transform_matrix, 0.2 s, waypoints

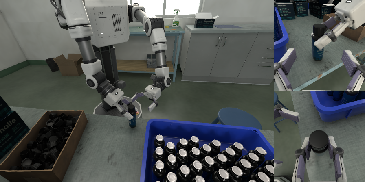R 654 -202 89, 67 38 -64, 49 -87 1, 35. L 636 -142 91, 24 -96 -14, -97 -25 0, 96. Camera 1009 -414 489, -68 47 -56, 59 81 -4
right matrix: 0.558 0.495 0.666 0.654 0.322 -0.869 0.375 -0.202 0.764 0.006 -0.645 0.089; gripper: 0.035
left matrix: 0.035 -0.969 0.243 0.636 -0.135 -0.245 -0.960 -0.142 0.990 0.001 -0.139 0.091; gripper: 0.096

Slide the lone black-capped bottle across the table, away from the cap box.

right matrix: 0.555 0.502 0.663 0.652 0.320 -0.865 0.387 -0.199 0.768 -0.002 -0.641 0.083; gripper: 0.001
left matrix: 0.036 -0.969 0.243 0.636 -0.135 -0.245 -0.960 -0.142 0.990 0.001 -0.140 0.091
